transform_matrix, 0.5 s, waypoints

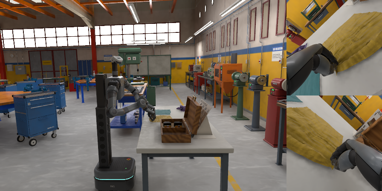R 455 -147 827, 2 1 -100, 100 3 2, 0, tips 18 49 119, 24 57 124, 6 54 123, -14 43 56. L 449 96 826, 2 1 -100, -100 4 -1, 0, tips 17 -49 120, 24 -56 124, 6 -50 121, -14 -43 56. Base. Camera 505 -2377 1429, -6 99 -15, 100 6 -3
right matrix: -0.032 0.999 0.022 0.455 0.999 0.032 0.005 -0.147 0.005 0.022 -1.000 0.827; gripper: 0.000; thumb: 0.018 0.049 0.119; index: 0.024 0.057 0.124; middle: 0.006 0.054 0.123; ring: -0.014 0.043 0.056
left matrix: -0.038 -0.999 0.015 0.449 -0.999 0.038 0.008 0.096 -0.008 -0.015 -1.000 0.826; gripper: 0.000; thumb: 0.017 -0.049 0.120; index: 0.024 -0.056 0.124; middle: 0.006 -0.050 0.121; ring: -0.014 -0.043 0.056
base: 0.000 0.000 0.000

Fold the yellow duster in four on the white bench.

right matrix: -0.032 0.999 0.021 0.459 0.999 0.032 0.005 -0.146 0.005 0.021 -1.000 0.856; thumb: 0.020 0.063 0.113; index: 0.023 0.045 0.119; middle: 0.006 0.045 0.119; ring: -0.013 0.043 0.056
left matrix: -0.038 -0.999 0.016 0.455 -0.999 0.038 0.008 0.096 -0.008 -0.015 -1.000 0.855; thumb: 0.020 -0.062 0.113; index: 0.023 -0.045 0.120; middle: 0.006 -0.045 0.119; ring: -0.013 -0.042 0.056
